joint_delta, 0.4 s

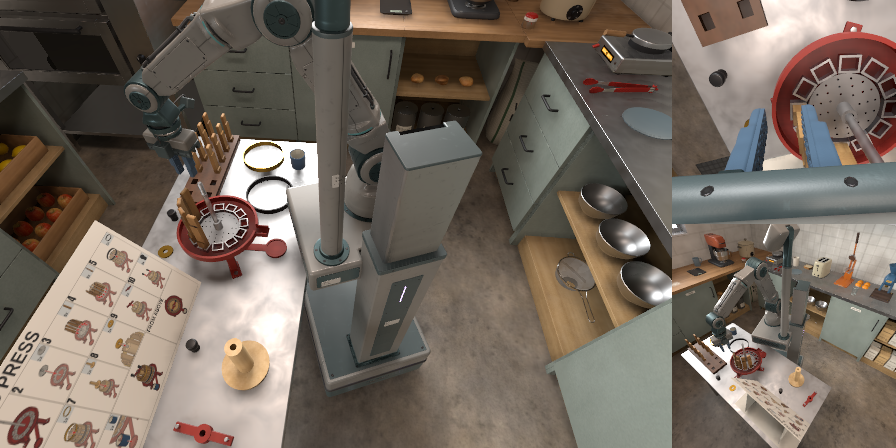R joints -86 23 -17 104 8 54 98, 203 461 228, 0 0 -100, -54 -84 0, 28. Torso joints 500. Base. Camera -516 276 840, 58 -18 -80, -28 -96 1

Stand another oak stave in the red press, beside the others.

R616549509483515470334500 B500500500
